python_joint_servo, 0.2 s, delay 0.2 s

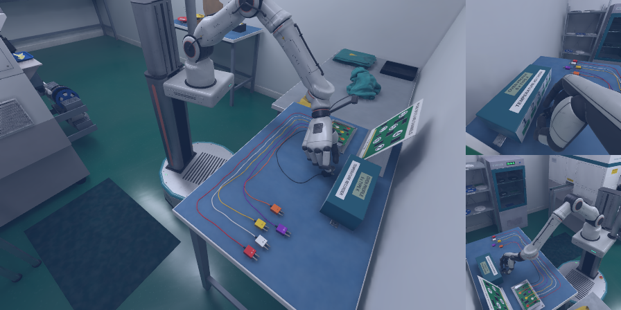R joints 12 47 86 -86 44 148, 791 -292 33, 55 -11 -82, -20 -98 0, 12, tips 24 43 155, 25 91 156, 9 62 105, -14 57 94, -30 55 85. Torso joints 567. Base. Camera 628 -949 615, -25 67 -70, 92 39 3
arm.servo_j([0.213, 0.816, 1.508, -1.497, 0.774, 2.588])
arm.gripper.move(0.012)
arm.move_thumb(0.024, 0.043, 0.155)
arm.move_index(0.025, 0.091, 0.156)
arm.move_middle(0.009, 0.062, 0.105)
arm.move_ring(-0.014, 0.057, 0.094)
arm.move_little(-0.030, 0.055, 0.085)
torso.move(0.567)
base.move(0.000, 0.000, 0.000)

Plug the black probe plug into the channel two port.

arm.servo_j([0.321, 0.711, 1.686, -1.669, 0.498, 2.653])
arm.gripper.move(0.015)
arm.move_thumb(0.024, 0.041, 0.155)
arm.move_index(0.024, 0.092, 0.156)
arm.move_middle(0.009, 0.062, 0.106)
